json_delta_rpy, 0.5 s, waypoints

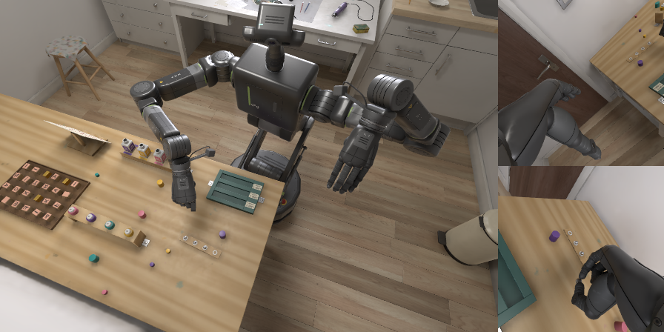R 556 -36 79, 1 0 -100, 77 64 1, 1, tips 18 34 107, 19 56 108, 6 45 63, -10 42 56, -22 42 52. L 349 352 336, 0 0 -100, -100 0 0, 96, tips 15 12 123, 21 -106 124, 4 -106 125, -13 -107 122, -28 -104 102. Base. Camera 793 308 901, -48 -25 -84, -50 87 2

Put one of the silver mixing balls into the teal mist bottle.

{"right": {"position": {"x": -83.3, "y": -128.7, "z": 34.1}, "rotation": {"roll": -0.1, "pitch": 0.4, "yaw": 0.1}, "grip": 0.00, "thumb": {"thumb_x": 0.2, "thumb_y": 4.7, "thumb_z": -2.4}, "index": {"index_x": 0.7, "index_y": -4.5, "index_z": -2.5}, "middle": {"middle_x": 0.0, "middle_y": 0.1, "middle_z": -0.1}, "ring": {"ring_x": -0.1, "ring_y": -0.1, "ring_z": 0.2}, "little": {"little_x": 0.3, "little_y": 0.0, "little_z": 0.0}}, "left": {"position": {"x": -0.2, "y": 0.1, "z": -0.6}}, "base": {"forward": 0.0, "left": -0.1, "turn_left": 0.0}}
